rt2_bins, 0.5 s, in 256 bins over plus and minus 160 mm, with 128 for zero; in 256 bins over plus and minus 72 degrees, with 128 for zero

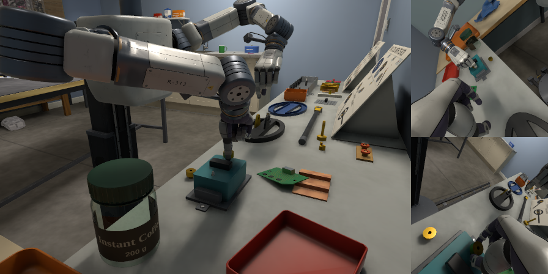R 471 -158 80, 0 -1 -100, -30 95 -1, 11, tips 15 29 124, 16 65 126, 7 45 63, -10 42 56, -22 42 51. L 463 125 179, 0 0 -100, 0 100 0, 20, tips 15 -22 124, 15 -71 126, 6 -44 74, -10 -40 66, -22 -39 60. Camera 708 -725 354, -44 82 -35, 88 47 -1

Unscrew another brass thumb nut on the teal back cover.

0 127 128 129 129 128 232 255 128 128 128 128 128 128 128 128 128 128 128 128 128 128 128 128 128 128 128 128 128 202 128 128 128 128 128 128 128 128 128 128 128 128 128 128 128
